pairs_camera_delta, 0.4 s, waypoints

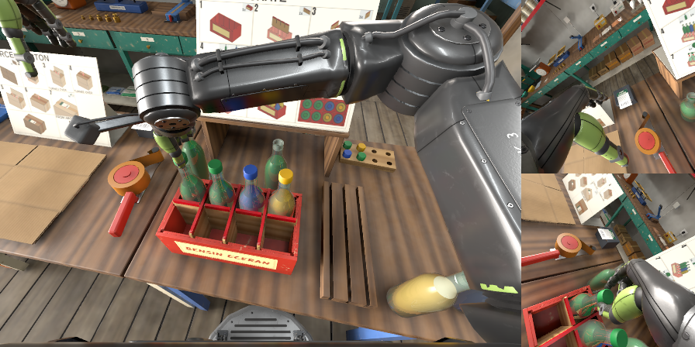R -171 -35 458, 0 62 78, -50 -68 54, 13, tips 15 27 124, 16 66 125, 7 45 66, -10 42 58, -21 41 53. L -385 -219 406, 0 62 78, 1 78 -62, 96, tips 15 12 123, 21 -106 124, 4 -106 125, -13 -107 122, -28 -104 102. Base. Head 0 52. Camera 600, 0 -62 -79

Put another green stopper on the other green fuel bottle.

R: position x=+0 y=+1 z=+1 rotation rx=+0.0 ry=+0.4 rz=+0.3 grip=-13 thumb thumb_x=+0 thumb_y=+5 thumb_z=-1 index index_x=+0 index_y=-4 index_z=-1 middle middle_x=+0 middle_y=+0 middle_z=+0 ring ring_x=+0 ring_y=+0 ring_z=+0 little little_x=+1 little_y=+0 little_z=+0 | L: position x=+0 y=+0 z=+0 rotation rx=+0.2 ry=+0.0 rz=+0.4 | base forward=+0 left=+0 turn_left=+0.0 | head pan=-0.1 tilt=-0.1
